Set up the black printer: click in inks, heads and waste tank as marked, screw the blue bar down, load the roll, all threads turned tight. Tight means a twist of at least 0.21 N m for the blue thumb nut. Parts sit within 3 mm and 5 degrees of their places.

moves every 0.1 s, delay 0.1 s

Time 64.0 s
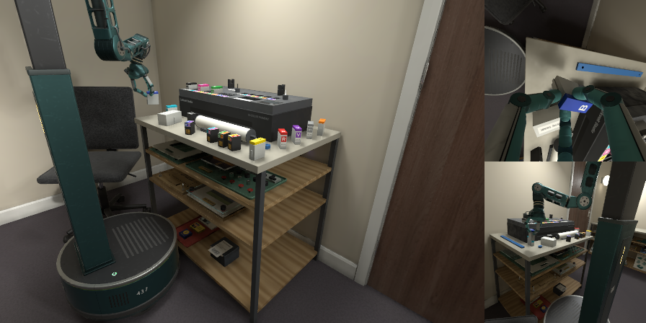C522 R382549593525595521590470530021t500484650i518511651m484509651e373498521

R539485497501534509500i479491488m521492488
R541483496500534509500i478491488m521492488
R542483495499534509500i479492489m521492488
R544482495498534508500i479492489m521492488
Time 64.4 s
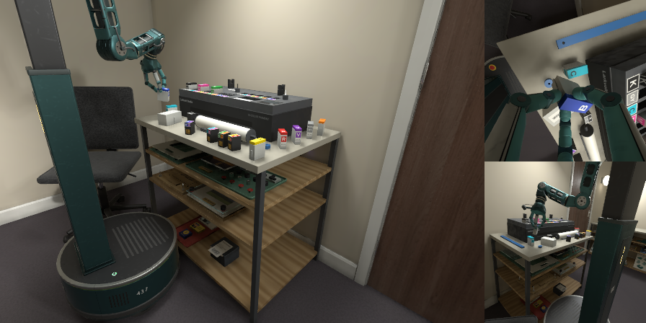C522 R399543590519597512597483483021t500484650i518511651m484509651e376498524

R545481494498534508500i478492488m521492488
R547480493498534508500i478492488m521493488
R548480493497535508500i478492488m522493488
R548480492496535507500i478492489m521493489
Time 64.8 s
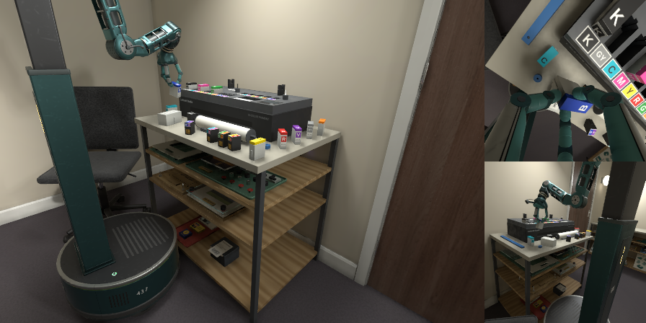C522 R417535587510600502579493439021t500484650i518511651m484509651e385496529

R548480492495535507500i478493489m521493489
R549480491495534506500t500508497i478493489m522493489
R550480491494535505500i478493489m522493488
R550482490494535505500i478493489m522493488
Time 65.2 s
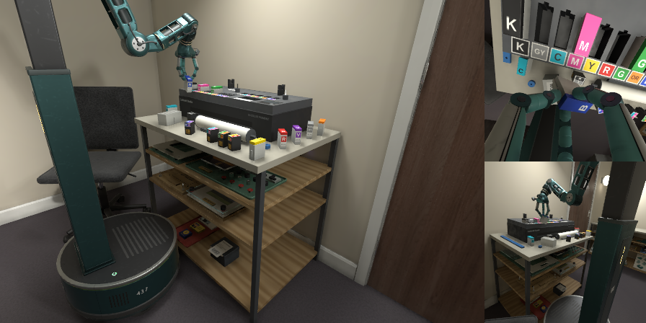C522 R437527582498600493540495408021t500484651i518511651m484509651e398492534

R550483490493534505500i478493488m522493487
R550485490492534503500i477493488m522493487
R550488490492534502500t500507496i478493488m522494488
R551493489492534501500i478493489m521494489
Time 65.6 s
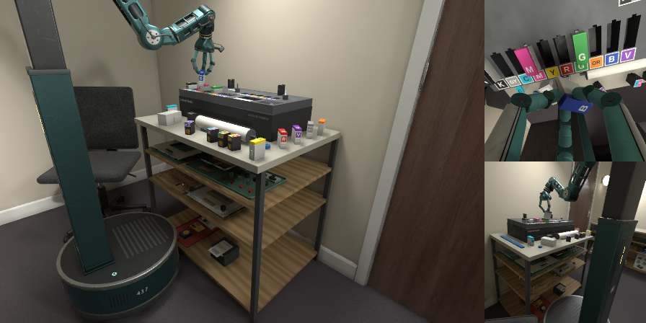C522 R460520576484598487486485402021t500484651i518511651m484509651e413485537

R550496489492534500500i478493489m522494489
R546500489493531499500t500507497i478493489m522494489
R542504490494527498500i478493488m522494488
R533512492495521497500i477493488m522494488
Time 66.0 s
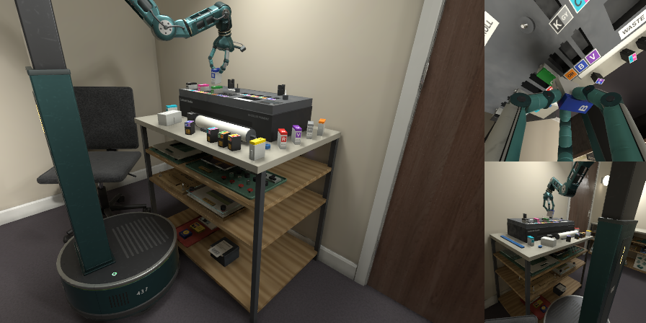C522 R477519572477596486449476418021t500484651i518511651m484509651e424476539

R523519495496515497500i477493488m522494488
R512523497498508498500i478494489m522494488
R504521499i478494488m522494488
R499514500i477494488m522494488
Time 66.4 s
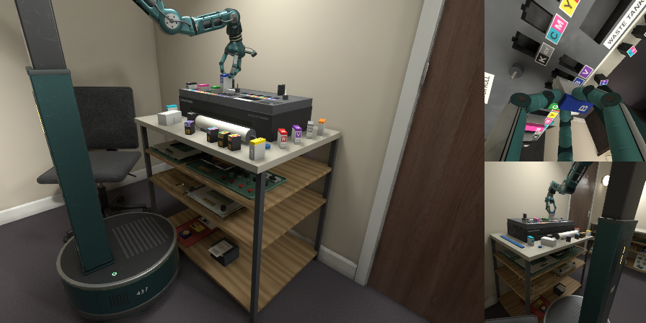C522 R486527569476596486434474430021t500484651i518511651m484509651e427473539

Rt500506497i477493488m523494488
Ri477494488m523494488
Ri477494488m522495488
R500500500i477494488m522495488
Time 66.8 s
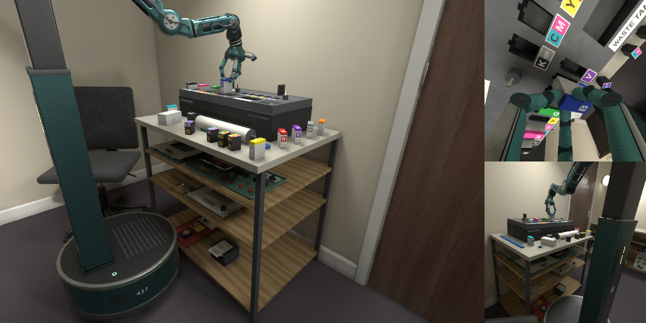C522 R486529569477596486434474430021t500484651i518511651m484509651e427474539

R500501500501500499500i477494488m523495488
R500502500502500498500i477494488m522495488
R500503500502500498500i477494489m522495489
R500504499t500506498i477494489m522495489
Ri477494488m523495488
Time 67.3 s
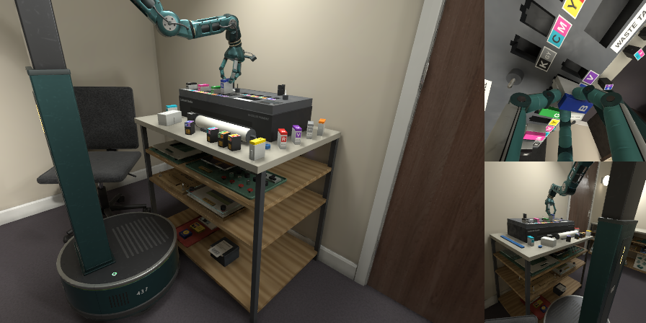C522 R486530570479597488433477429021t500484651i518511651m484509651e425475538

R500501498499500499500t500505498i477494488m523495488
R499500499498500498500i477494488m523495488
R497500500497500497500i477494488m523495488
R497502503495500498500i477494488m523495488
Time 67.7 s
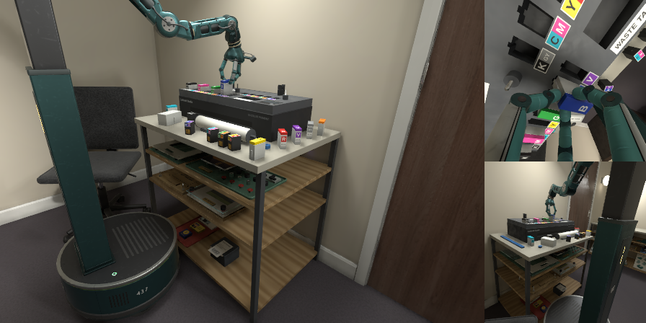C522 R485531569481597486433477430021t500484651i518511651m484509651e424476538

R498504504493500500500i477494488m523495488
R500505505494500501500i477494488m523496488
R502506503496500502500i477495488m523496488
R501506502497500502500i477495488m523496488
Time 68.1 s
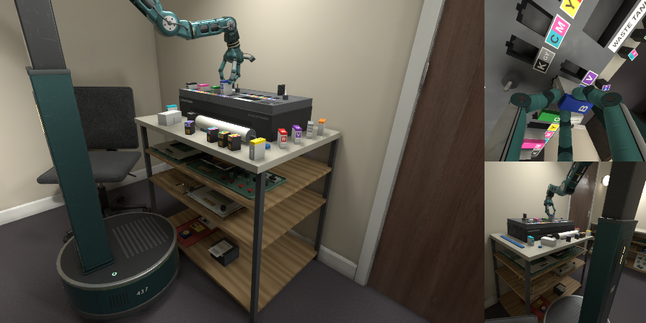C522 R485532570481596479433472432021t500484651i518511651m484509651e425474542

R502504501498500501500i477495488m523496488
R501504501i477495489m523496489
R500505500i477495489m523496489
R500505500i476495489m523496489
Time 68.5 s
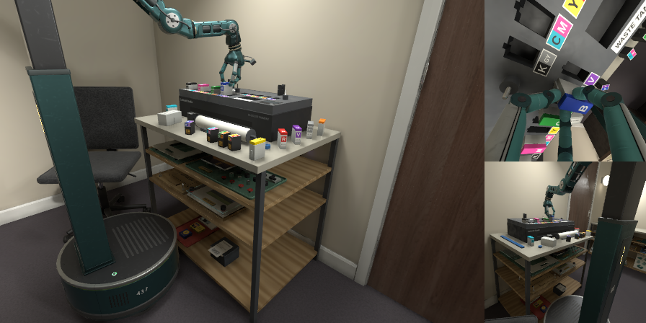C522 R486535571479595476433469433021t500484651i518511651m484509651e427472543

R500505500i476495488m523496488
R501505500i476495488m523496488
R500505500t500504498i476495488m523496488
R500505500i476495488m523496488
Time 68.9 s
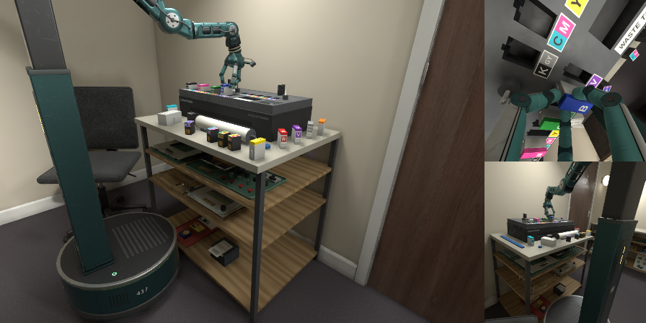C522 R486537571479595476433469433021t500484651i518511651m484509651e427472543

R500505500i476495488m523496488
R500505500i476495488m523496488
R500504500i476495488m523496488
Ri476495488m523496488
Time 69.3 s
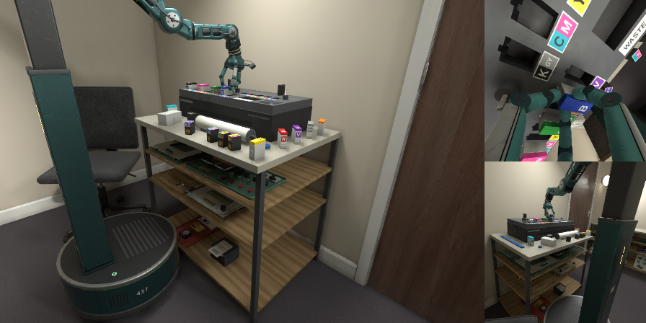C522 R486539571479595476433469433021t500484651i518511651m484509651e427472543

Ri476495488m523496488
Ri476495488m523496488
Ri478493489m521494489
Rt500502499i489497495m511498495
Rt500499500i500500501m500500501
Ri501500500m499500500
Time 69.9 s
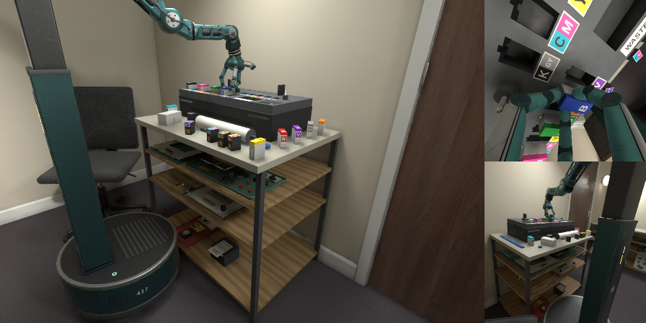C522 R486540571479595477433469432023t500483651i519511652m483510651e427472543

Rt500498500i501501500m499501500
Rt500497500i501501499m499501499
Rt500497500i502501499m498501499
hold
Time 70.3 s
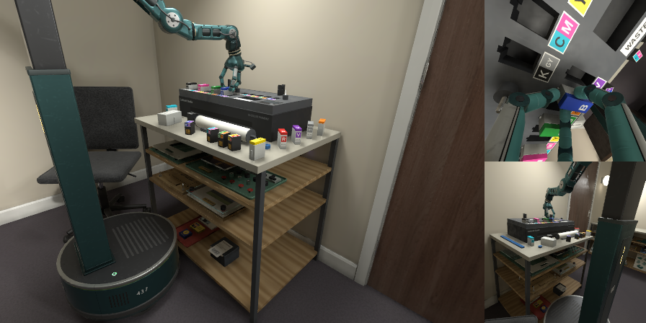C522 R486540571479595477433469433027t500481651i521512652m481511651e427472543

Rt500499500
R500490500t500496501i500500501m499501501
R500476500t500498501i502501501m497501501
R499475498502500498500t500504501i497498501m503499501
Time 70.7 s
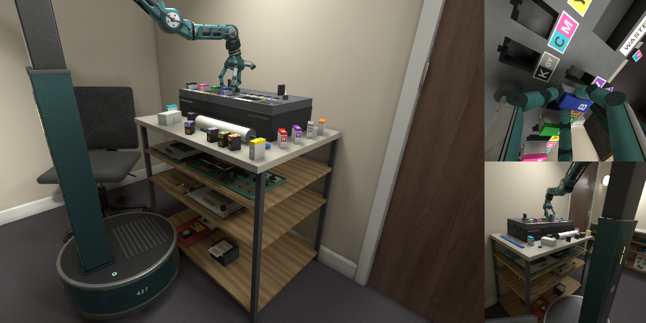C522 R486537571480595477433469432031t500477652i523513652m480512651e427472543

R496488496505500496500t500511501i492495501m508495501
R494500494507500494500t500511500i490494500m509495500
R495503494508500494500t500505500i489494500m509495500
R495502494509500493500t500502500i495497500m505497500
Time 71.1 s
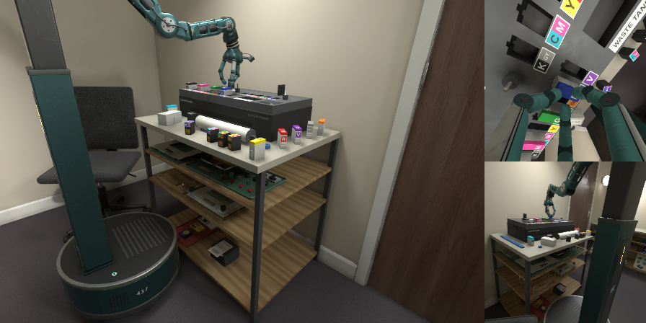C522 R484532569486598484431479431014t500487653i515509653m486508652e420480538

R495502494509500493500t500501500i499499500m501500500
R495503494509500493500t500506498i494497497m505497497
R495503494508500493500t500501500i498499500m501499500
R497503496506500495500
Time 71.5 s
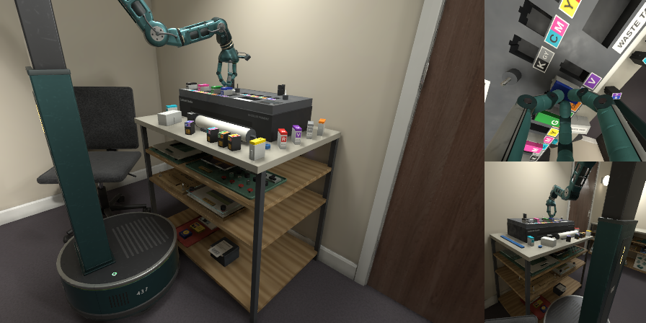C522 R483533567497600496430495429004t500491652i510506652m491505651e411487531

R498503499
R500504500
R500506500t500499500
R500508500
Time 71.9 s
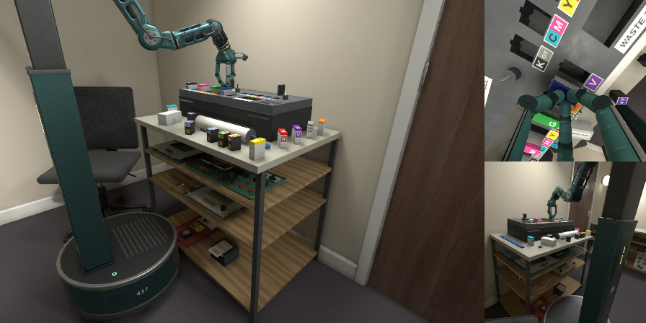C522 R482534567500600500430500429005t500489652i510506653m490506653e409488530

R500511500
R500514500
R500517501
R500520501
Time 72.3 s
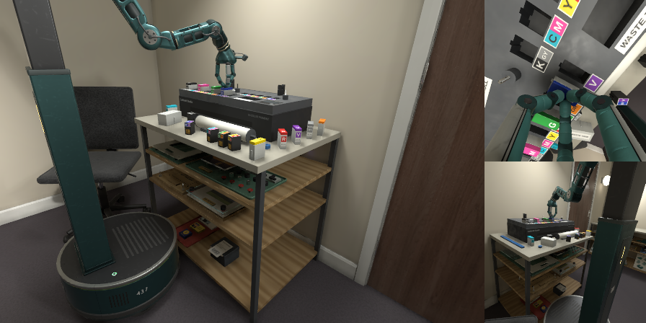C522 R482535567501600500430501429006t500489652i510506652m490506652e409488530

R500522501
R501523501t500499501
Rt500501500i499499500m501500500
Rt500504498i494496497m506497497
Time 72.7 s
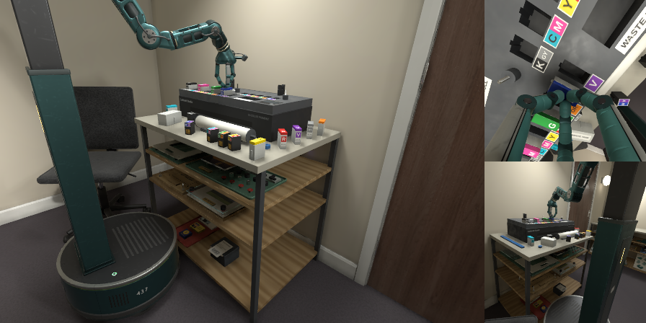C522 R482535567502600501430502429006t500489652i510506652m490506651e410488530

Rt500508496i489493494m511494494
Rt500510495i486492492m514492492
R497511498t500505498i491495495m509495495
R497495498t500493501i503502500m497502500
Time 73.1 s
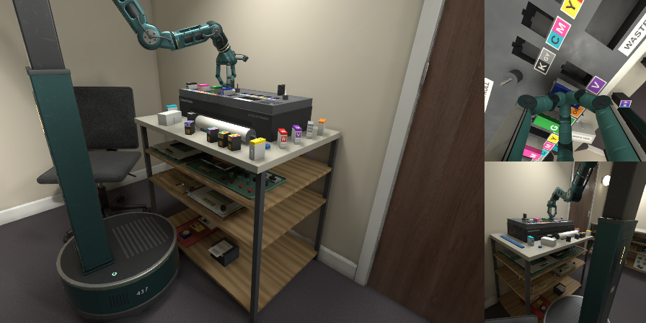C522 R483536567502600501430502429000t500493649i506504649m494504649e409488530

R492485500498493501500t500481503i516509503m484509503
R484480503497481498500t500479503i519511503m481511503
R474485504496472497500
R470493505496467496500
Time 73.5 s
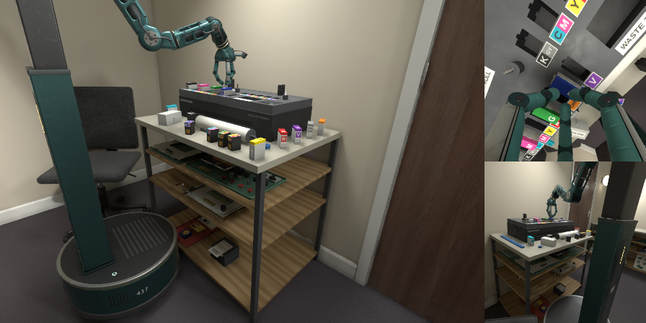C522 R477530568503600497448499415037t500472653i523513652m477513652e407490530

R470499506496465495500
R472502506496465495500
R473504506496465494500
R473505505497465494500
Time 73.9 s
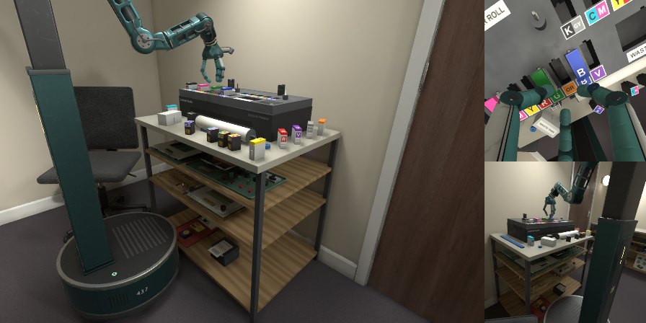C522 R465530571514599495495496400043t500471653i526515653m474515653e400493529

R472505504497465494500
R472506504496466493500
R474507504496466492500
R475509505496466492500
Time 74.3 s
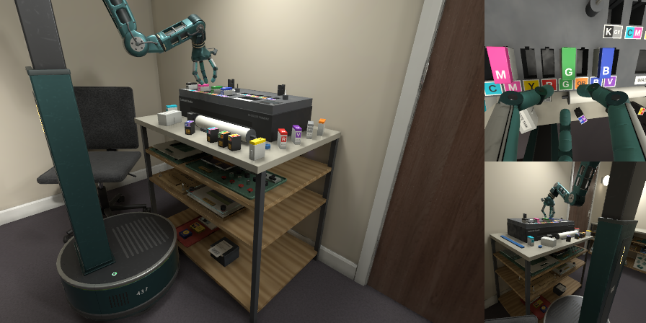C522 R455532573524597498537489408043t500471653i526515653m474515653e392495527

R476510505496466491500
R476510505496466490500
R476510504496466490500
R477510504496466490500
